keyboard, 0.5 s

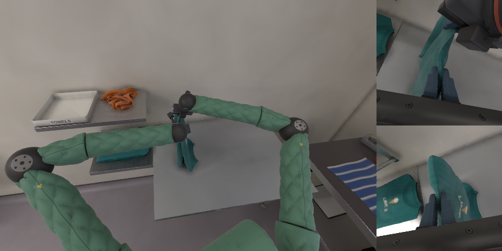R -42 650 812, -22 80 55, 97 18 14, 8. L -34 654 689, 2 63 78, 97 -20 14, 7. Base. Camera 966, 1 67 74, 100 -2 0

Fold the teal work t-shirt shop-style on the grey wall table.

R> a42 r57 s39 e1 x4 L> a45 r56 s39 e1 j1 x2
